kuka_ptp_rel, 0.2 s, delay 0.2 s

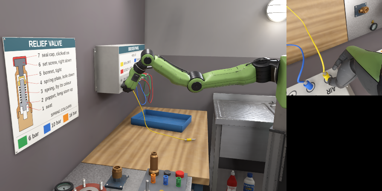R joints 63 52 52 -90 -100, 470 -748 351, -23 -91 -35, 54 18 -82, 14, tips 15 27 124, 16 67 126, 6 43 73, -10 40 66. Torso joints 758. Base. Camera 1434 188 599, -75 -63 -22, -64 76 1

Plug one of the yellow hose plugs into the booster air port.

PTP_REL {A1 4.29, A2 0.26, A3 -4.01, A4 1.24, A5 1.15}
GRIP(11.2)
SET_thumb({thumb_x -0.1, thumb_y -1.0, thumb_z 1.0})
SET_index({index_x 0.0, index_y 1.0, index_z 1.0})
